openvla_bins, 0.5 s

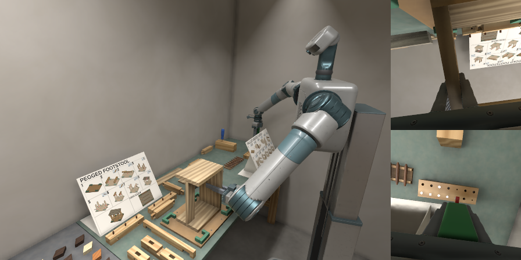R 534 84 1979, -2 95 31, 59 -24 77, 42. L 79 306 1253, -80 -20 57, -60 24 -76, 18. Base. Camera 823, 1 -95 -31

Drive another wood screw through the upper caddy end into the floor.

128 127 131 128 128 128 63 128 128 128 128 128 128 0 128 128 128
